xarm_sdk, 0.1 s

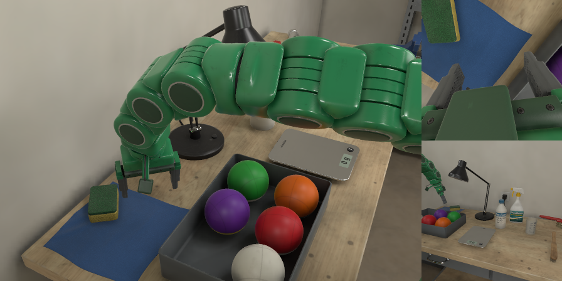R 723 104 130, 20 -20 -96, -73 -68 -1, 94. Camera 302 620 703, 38 -72 -58, -89 -46 -1
arm.set_servo_cartesian([722.8, 103.7, 130.1, -179.5, -16.6, -47.0])
arm.set_gripper_position(850)

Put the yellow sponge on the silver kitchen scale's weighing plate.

arm.set_servo_cartesian([756.8, 112.4, 121.8, -178.9, -16.2, -48.6])
